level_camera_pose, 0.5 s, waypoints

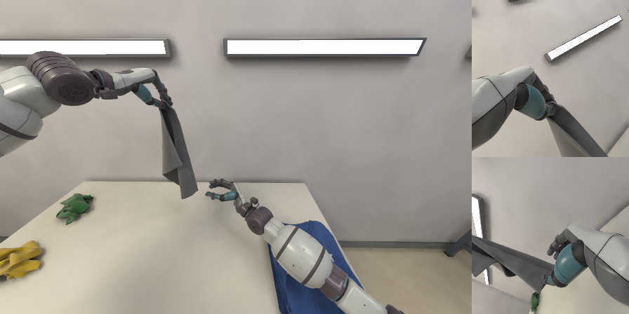R -110 486 550, -99 -8 10, 10 1 99, 44, tips 21 26 153, 30 90 155, 6 90 155. L -249 112 578, 29 74 60, -33 67 -67, 0, tips 20 -49 153, 30 -64 155, 4 -62 155. Base. Head 0 30. Camera 1524, 0 50 87, 100 0 0
R472621387401492510510501599044t500500500i500500500m500500500 L438528394529574560467567433000t500500500i500500500m500500500 B500500500 E500500

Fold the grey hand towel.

R461621389401492510510501599040t500501500i500499500m500498499 L438528394530574560467567434000t507463483i498528487m502512493
